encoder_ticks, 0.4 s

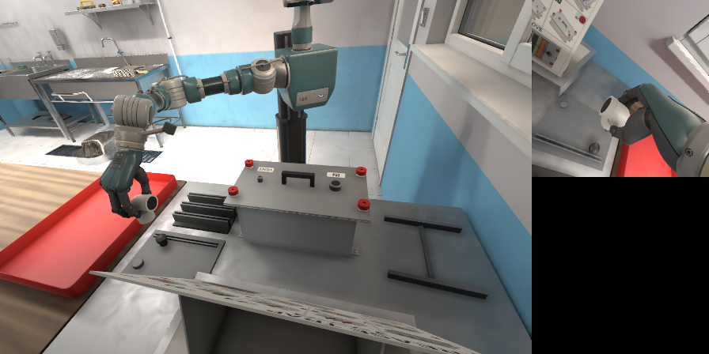R joints 56 88 -47 84 70 -66 29, 502 -604 213, 2 -1 -100, 85 -53 2, 30, tips 15 22 124, 25 67 125, 7 66 125, -10 43 57, -22 41 52. Torso joints 657. Base. Camera 1012 -395 587, -80 17 -58, 26 96 -9
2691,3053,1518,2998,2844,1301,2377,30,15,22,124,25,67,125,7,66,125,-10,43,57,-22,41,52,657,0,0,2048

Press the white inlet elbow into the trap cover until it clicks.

2736,3016,1528,3171,2775,1172,2544,14,20,59,110,21,47,118,5,48,117,-10,43,57,-21,41,52,659,0,0,2048
